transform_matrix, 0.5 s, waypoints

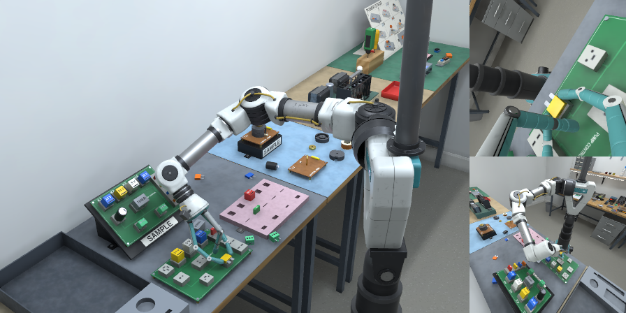R 436 -47 52, -62 34 -71, 62 -34 -71, 47, tips 0 41 169, 22 12 200, -21 12 200. Base. Camera 253 1154 1118, 11 -85 -52, -99 -12 -2
matrix: 0.487 0.616 -0.619 0.436 0.873 -0.345 0.344 -0.047 -0.001 -0.708 -0.706 0.052; gripper: 0.047; thumb: 0.000 0.041 0.169; index: 0.022 0.012 0.200; middle: -0.021 0.012 0.200
base: 0.000 0.000 0.000

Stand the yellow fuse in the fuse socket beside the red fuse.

matrix: 0.494 0.585 -0.643 0.439 0.869 -0.332 0.366 -0.049 0.001 -0.740 -0.673 0.049; index: 0.021 0.012 0.200; middle: -0.022 0.012 0.200
